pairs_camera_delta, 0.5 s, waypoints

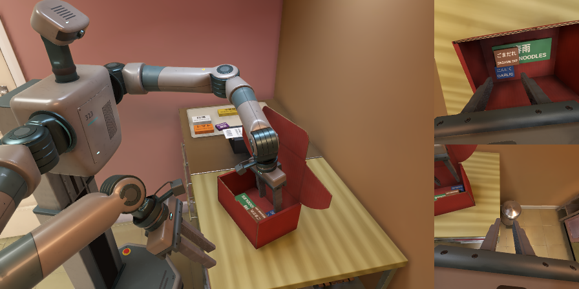R -19 257 679, 63 63 46, 4 56 -83, 30. L 178 191 985, 17 76 62, -48 -48 73, 71. Base. Camera 1745, -2 -83 -56

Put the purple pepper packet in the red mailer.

R: position x=+0 y=-1 z=+1 rotation rx=-0.1 ry=+0.0 rz=+0.0 | L: position x=-80 y=-90 z=+13 rotation rx=+0.1 ry=-0.1 rz=+0.1 grip=-8 | base forward=+0 left=+0 turn_left=+0.0
